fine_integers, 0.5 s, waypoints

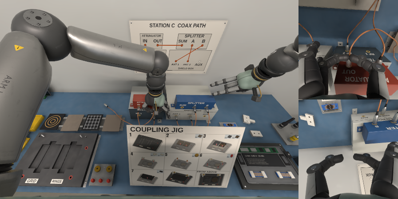R 547 -409 237, 38 0 -93, 2 100 0, 22, tips 0 -20 129, 23 99 133, 0 19 131, -23 103 129. L 499 -27 127, 1 0 -100, 5 100 0, 0, tips 0 11 130, 23 -78 145, 0 -5 132, -23 -78 145. Base. Head 0 49. Camera 132 -2 648, 66 0 -75, 0 -100 0
54719,-40857,23713,291,27566,3,2203,0,-2044,12858,2303,9874,13260,0,1928,13053,-2303,10256,12900,49925,-2667,12669,730,31265,66,0,0,1105,13035,2303,-7752,14491,0,-527,13210,-2303,-7774,14532,0,0,0,7,8501

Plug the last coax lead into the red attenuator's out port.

54749,-40870,23685,292,27567,6,2176,0,-2079,12873,2303,10232,12917,0,1982,13074,-2303,10264,12892,51008,-2669,13179,657,31219,9,0,0,-1251,11109,2303,-7742,14499,0,2826,9885,-2303,-7689,14531,32,16,-3,2,8501
